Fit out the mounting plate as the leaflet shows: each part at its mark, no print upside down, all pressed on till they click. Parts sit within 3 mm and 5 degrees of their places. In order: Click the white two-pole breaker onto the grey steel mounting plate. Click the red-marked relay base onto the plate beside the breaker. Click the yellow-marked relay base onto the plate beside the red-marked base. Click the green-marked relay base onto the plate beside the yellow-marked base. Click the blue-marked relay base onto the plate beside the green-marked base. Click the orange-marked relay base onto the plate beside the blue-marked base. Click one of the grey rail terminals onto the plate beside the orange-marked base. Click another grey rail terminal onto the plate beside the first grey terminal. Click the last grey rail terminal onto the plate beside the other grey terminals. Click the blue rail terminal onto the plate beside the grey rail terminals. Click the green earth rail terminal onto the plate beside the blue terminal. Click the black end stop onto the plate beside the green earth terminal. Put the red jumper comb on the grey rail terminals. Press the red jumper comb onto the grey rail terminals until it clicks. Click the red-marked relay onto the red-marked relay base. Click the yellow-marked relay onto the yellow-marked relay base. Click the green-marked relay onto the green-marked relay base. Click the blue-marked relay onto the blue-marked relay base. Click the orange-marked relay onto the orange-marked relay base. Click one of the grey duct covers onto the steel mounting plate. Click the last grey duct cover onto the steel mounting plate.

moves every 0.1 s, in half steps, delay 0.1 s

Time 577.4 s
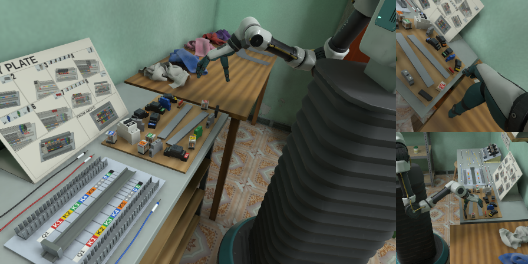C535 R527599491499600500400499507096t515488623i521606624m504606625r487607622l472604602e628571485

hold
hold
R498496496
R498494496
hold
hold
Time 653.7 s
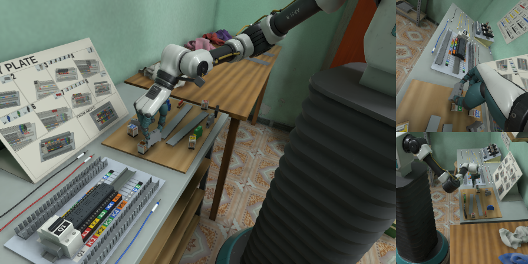C535 R478611403500600500436500423021t515520624i515567625m506544563r490541557l478541551e558555468

R459498423502572500500
R457498418502574500500
R457498418502574500500
R459500419502574500500
R459502421502572500500
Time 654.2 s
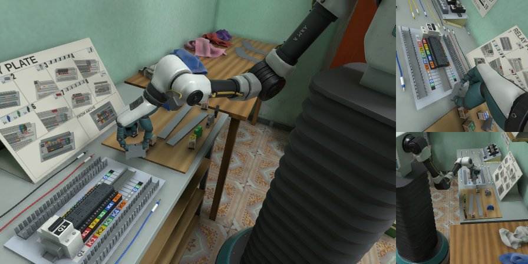C535 R467611384501600500403501475021t515520624i515567625m506545563r490542556l478542551e560574428

R463512425502568502500
R469530436504558502500
R480540451502542500500
R488534468502528500500
R494520485502516502500
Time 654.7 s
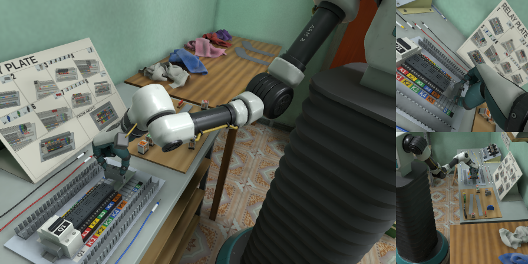C535 R459616367502600500404502529021t515520624i515567625m506545563r490542556l478542551e554569397

R501508494
hold
hold
hold
hold
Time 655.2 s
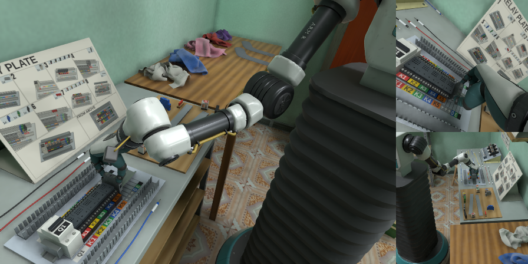C535 R457620365501600501406500535021t515520624i515567625m506545563r490542556l478542551e552567393

hold
hold
R502494500
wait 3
R500500496498502502500t501522495i504478493
R499504494496504502500t501523495i504477493
R501510494
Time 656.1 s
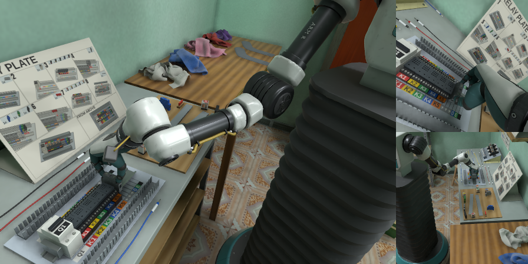C535 R457620365501600501407500536021t515520624i515567625m506545563r490542556l478542551e552567393

R502512498t502524494
R504514500500500502500
R502514500
R504518500
R504522500
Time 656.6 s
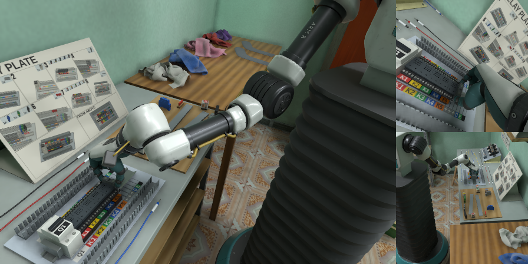C535 R457623364499600499407500537021t514520624i515567626m506545563r490542556l478542551e552566393

hold
R504520502
hold
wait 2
R506514501t501512498i501489497
R504508500t501500500i500499500
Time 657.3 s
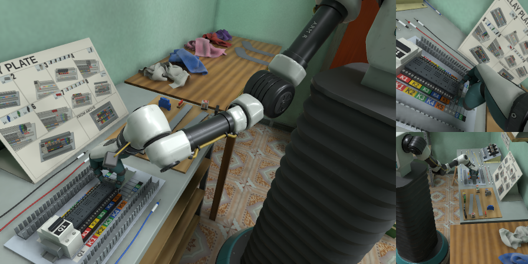C535 R457623364499600499407499537022t514519624i515566625m506545563r490542556l478542551e551566393

R504502500t500498500i500502500
R506498503t500496500i501504500
R507488511500498498500t500491500i500514500m500499503r500499502l500499501
R505476523500496500500t501483500i500526500m500499506r500497503l501497503
R505462547500494500500t501490500i500518500m500500506r500499506l501498505
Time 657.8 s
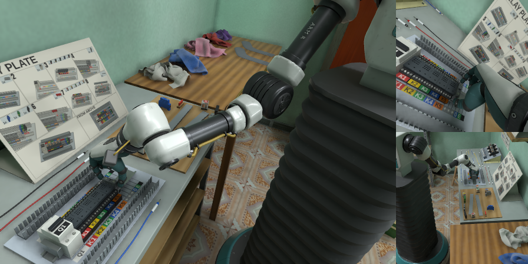C535 R457622366500600499407500536035t514511624i515576626m506544565r490542557l478541552e552567394

R506460569500490500500t501496500i500508500m500500506r500499504l500499503
R507472595500488500500m500500505r500500503l500500502
R509486612500486500500t500501500i500499500r500500502l500500502
R508494620502484500500m500500502r500500502
R508496622502482500500r500500502l501500502
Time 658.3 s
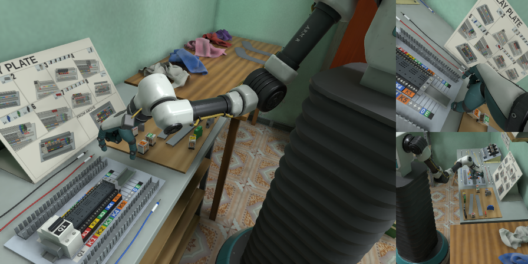C535 R458616388500600499404500527048t515504624i515589626m506544573r490540563l478539557e555573413

R508496624500482500500r500500502
R508496624500484500500r500500502l500500502
R508496622500484500500
R508496618500484500500l500500501
R506496599500486500500
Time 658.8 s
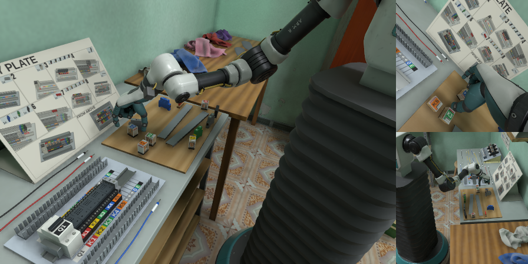C535 R459616420500600500401500512048t515504624i515589625m506544574r490540566l478539559e557567449

R504496581500488500500
R503496557500492500500
R502496534
R502496514
hold
